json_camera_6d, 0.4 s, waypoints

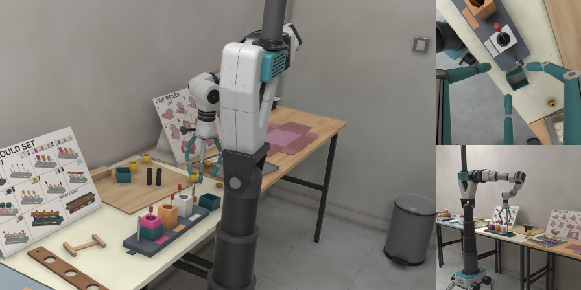R -56 103 1857, -9 93 35, 5 -34 94, 74, tips 0 -43 199, 38 22 200, -37 21 200. Base. Camera 1705, 9 -93 -35
{"arm": {"position": [-0.056, 0.103, 1.857], "rotation": [-0.995, -0.101, 0.013, 0.047, -0.345, 0.937], "gripper": 0.074, "thumb": [0.000, -0.043, 0.199], "index": [0.038, 0.022, 0.200], "middle": [-0.037, 0.021, 0.200]}, "base": [0.000, 0.000, 0.000]}

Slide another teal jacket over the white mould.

{"arm": {"position": [-0.025, 0.150, 1.930], "rotation": [-0.995, -0.100, 0.022, 0.055, -0.344, 0.937], "gripper": 0.073, "thumb": [0.000, -0.042, 0.199], "index": [0.038, 0.022, 0.200], "middle": [-0.037, 0.021, 0.199]}, "base": [0.000, 0.000, 0.000]}
